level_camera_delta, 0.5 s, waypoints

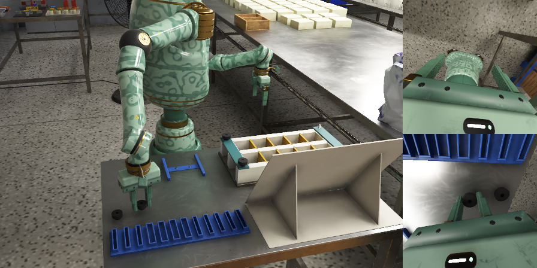R -171 714 897, 0 100 0, -87 0 -48, 31. L 277 708 1690, 0 100 0, 25 0 -97, 110. Base. Camera 1545, 0 47 88, 100 -1 0

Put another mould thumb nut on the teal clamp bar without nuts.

R513414503500500499469 L500500500500500500500 B500500500
